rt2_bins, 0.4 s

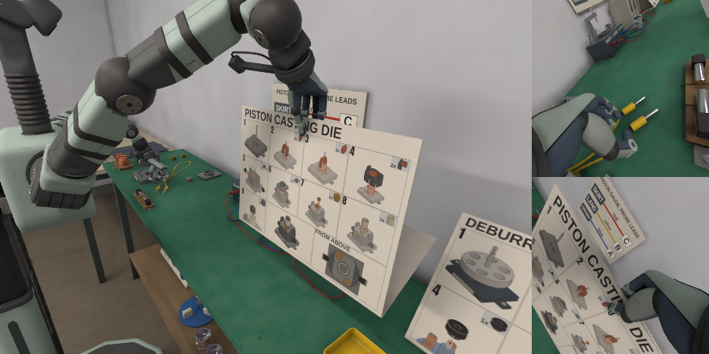R 462 -539 447, 7 0 -100, 96 25 7, 0, tips 13 32 104, 18 42 106, 3 40 103, -9 38 101. L 432 383 31, -24 -24 -94, -77 63 4, 13, tips 14 -22 91, 14 -57 91, 5 -36 62, -8 -34 56. Base. Camera 75 -927 570, 56 74 -38, 80 -60 0

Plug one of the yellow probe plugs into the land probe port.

0 128 128 128 128 128 128 255 128 128 128 128 128 128 128 128 128 128 128 128 126 122 116 128 128 128 215 128 128 128 128 128 128 128 128 128 128 128 128 128 128 128
